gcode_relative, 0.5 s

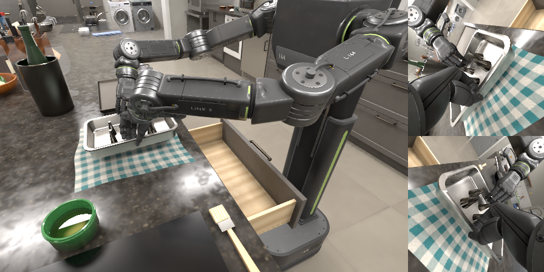R 671 -107 965, 28 1 -96, -1 100 0, 0, tips 13 31 104, 17 42 105, 4 43 105, -11 42 103, -23 39 92. L 671 47 967, 30 0 -95, 0 100 0, 0, tips 13 -35 105, 18 -45 106, 4 -46 105, -10 -45 102, -23 -41 92. Camera 692 565 1319, -32 -76 -57, -92 39 -1

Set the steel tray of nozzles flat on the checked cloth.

T1 G91 G1 X4.0 Y0.3 Z-0.8
T2 G91 G1 X4.0 Y0.1 Z-0.1
